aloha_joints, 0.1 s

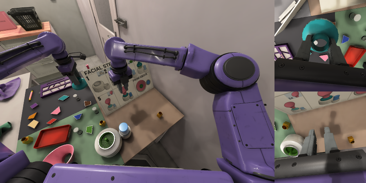R joints 119 1 79 77 -25 -106 -110, 450 91 201, 0 0 -100, 59 -81 0, 22. L joints 138 58 47 89 -31 -110 164, 521 378 190, 0 0 -100, -96 -28 0, 41. Torso joints 706. Base. Camera 128 3 568, 64 2 -77, 4 -100 0
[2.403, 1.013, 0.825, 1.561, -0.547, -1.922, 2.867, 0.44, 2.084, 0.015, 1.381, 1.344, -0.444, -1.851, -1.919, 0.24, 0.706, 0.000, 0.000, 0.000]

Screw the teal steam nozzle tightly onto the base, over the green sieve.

[2.424, 1.031, 0.822, 1.587, -0.549, -1.931, 2.880, 0.37, 2.095, 0.022, 1.384, 1.367, -0.443, -1.845, -1.905, 0.24, 0.706, -0.018, 0.000, 0.000]
